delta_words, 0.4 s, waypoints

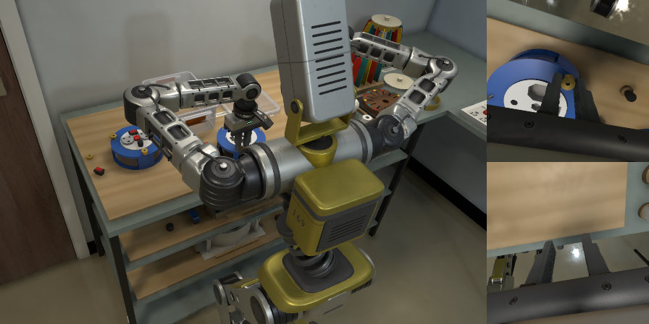R 330 719 1149, 0 100 0, 84 -1 54, 37. L 53 798 968, 0 100 0, -84 0 -55, 18. Base. Camera 1705, 5 66 75, 100 -7 0

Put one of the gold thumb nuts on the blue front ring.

R right 0 ccw 1 L down 1 cw 52 close 18 B500500500
